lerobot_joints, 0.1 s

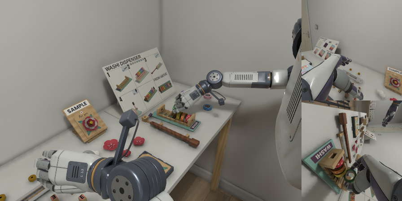R joints -20 50 8 101 94 -39 -117, 478 -404 71, 72 -13 -68, 18 98 0, 27, tips 15 16 124, 16 71 125, 7 45 63, -10 43 56, -22 42 51. L joints 2 23 -14 132 -4 -58 77, 540 170 254, 61 -50 -61, -77 -57 -30, 96, tips 15 12 123, 21 -106 124, 4 -106 125, -13 -107 122, -28 -104 102. Torso joints 760. Base. Camera 221 396 597, 39 -78 -50, -90 -43 -3
{"right_j1.pos": -20.3, "right_j2.pos": 49.7, "right_j3.pos": 7.6, "right_j4.pos": 100.9, "right_j5.pos": 94.3, "right_j6.pos": -38.9, "right_j7.pos": -117.1, "right_grip.pos": 28, "right_thumb_x.pos": 15.4, "right_thumb_y.pos": 16.1, "right_thumb_z.pos": 124.1, "right_index_x.pos": 15.7, "right_index_y.pos": 71.0, "right_index_z.pos": 125.1, "right_middle_x.pos": 6.5, "right_middle_y.pos": 45.3, "right_middle_z.pos": 63.4, "right_ring_x.pos": -9.9, "right_ring_y.pos": 42.6, "right_ring_z.pos": 56.5, "right_little_x.pos": -21.9, "right_little_y.pos": 41.9, "right_little_z.pos": 51.4, "left_j1.pos": 1.5, "left_j2.pos": 23.4, "left_j3.pos": -14.5, "left_j4.pos": 131.8, "left_j5.pos": -3.7, "left_j6.pos": -58.1, "left_j7.pos": 77.4, "left_grip.pos": 100, "left_thumb_x.pos": 15.1, "left_thumb_y.pos": 12.0, "left_thumb_z.pos": 123.1, "left_index_x.pos": 21.1, "left_index_y.pos": -105.6, "left_index_z.pos": 124.2, "left_middle_x.pos": 4.0, "left_middle_y.pos": -106.2, "left_middle_z.pos": 125.3, "left_ring_x.pos": -12.6, "left_ring_y.pos": -106.9, "left_ring_z.pos": 121.5, "left_little_x.pos": -28.2, "left_little_y.pos": -104.4, "left_little_z.pos": 102.2, "t1.pos": 760.1, "forward.pos": 0.0, "left.pos": 0.0, "turn_left.pos": 0.0}

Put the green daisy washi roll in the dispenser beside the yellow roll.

{"right_j1.pos": -20.4, "right_j2.pos": 49.5, "right_j3.pos": 7.8, "right_j4.pos": 100.7, "right_j5.pos": 94.7, "right_j6.pos": -39.1, "right_j7.pos": -117.9, "right_grip.pos": 12, "right_thumb_x.pos": 16.0, "right_thumb_y.pos": 25.2, "right_thumb_z.pos": 123.0, "right_index_x.pos": 16.0, "right_index_y.pos": 62.9, "right_index_z.pos": 123.7, "right_middle_x.pos": 6.5, "right_middle_y.pos": 45.4, "right_middle_z.pos": 63.4, "right_ring_x.pos": -9.9, "right_ring_y.pos": 42.7, "right_ring_z.pos": 56.2, "right_little_x.pos": -21.4, "right_little_y.pos": 41.6, "right_little_z.pos": 51.9, "left_j1.pos": 1.5, "left_j2.pos": 23.4, "left_j3.pos": -14.5, "left_j4.pos": 131.8, "left_j5.pos": -3.6, "left_j6.pos": -58.1, "left_j7.pos": 77.4, "left_grip.pos": 100, "left_thumb_x.pos": 15.0, "left_thumb_y.pos": 12.0, "left_thumb_z.pos": 123.1, "left_index_x.pos": 21.1, "left_index_y.pos": -105.6, "left_index_z.pos": 124.2, "left_middle_x.pos": 4.0, "left_middle_y.pos": -106.2, "left_middle_z.pos": 125.3, "left_ring_x.pos": -12.6, "left_ring_y.pos": -106.9, "left_ring_z.pos": 121.5, "left_little_x.pos": -28.2, "left_little_y.pos": -104.4, "left_little_z.pos": 102.2, "t1.pos": 760.1, "forward.pos": 0.0, "left.pos": 0.0, "turn_left.pos": 0.0}
